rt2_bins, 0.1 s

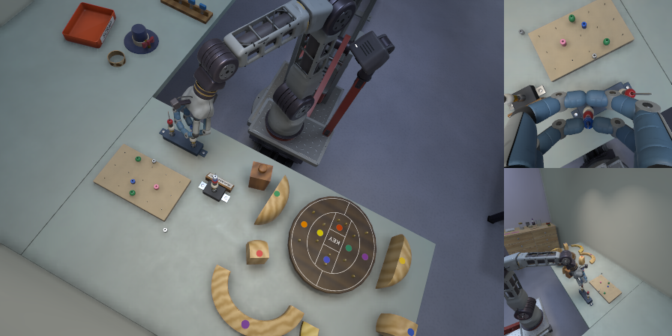R 722 -213 938, 37 -18 -91, -45 -89 0, 0, tips 18 -8 130, 18 5 130, -18 13 131, -18 -13 130. Base. Camera 1119 85 1781, -41 -8 -91, -45 89 12

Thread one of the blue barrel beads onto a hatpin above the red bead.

0 128 128 123 128 128 128 255 128 128 128 128 128 128 128 128 128 128 128 128 128 128 128
